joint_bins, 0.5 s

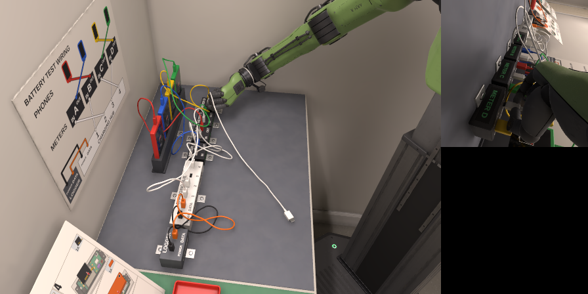R joints -19 45 34 58 -27, 289 -604 49, 72 -55 -42, 63 77 6, 2, tips 16 35 106, 18 58 109, 6 46 63, -10 43 56. Torso joints 867. Base. Camera 704 236 824, -33 -60 -73, -87 49 0

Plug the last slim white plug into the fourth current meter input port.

132 126 124 128 126 0 128 128 128 128 128 128 128 128 128 128 128 128 128 128 128 128
